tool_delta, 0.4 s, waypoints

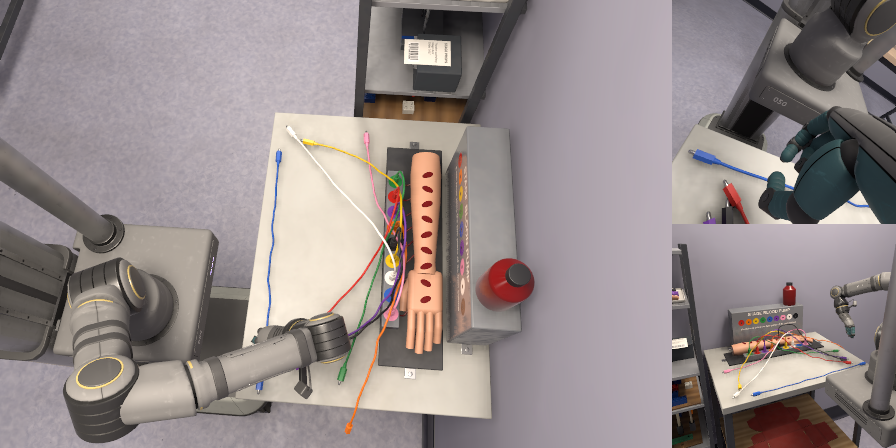R -122 941 92, 0 99 -17, -92 7 39, 6, tips 15 27 90, 15 53 91, 5 37 62. Base. Camera 1901, -1 94 35, 100 1 0

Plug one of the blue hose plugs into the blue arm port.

R501499501500500500499t501499500i500500500m500500499 B499513499
